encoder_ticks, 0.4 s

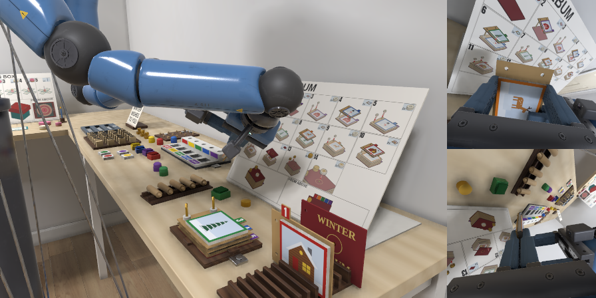R joints -7 35 50 54 -106 -69, 533 16 147, -42 73 -54, -85 -11 51, 7. L joints -32 -8 113 -39 -59 -96, 528 78 173, 85 10 -52, 42 -73 54, 77. Torso joints 794. Base. Camera 632 -674 317, -18 95 -26, 98 18 -2
1966,2443,2623,2661,841,1258,7,1685,1958,3328,1606,1378,958,77,794,0,0,2048

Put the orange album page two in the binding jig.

1967,2444,2621,2660,841,1257,24,1686,1957,3329,1607,1379,958,74,794,0,0,2048
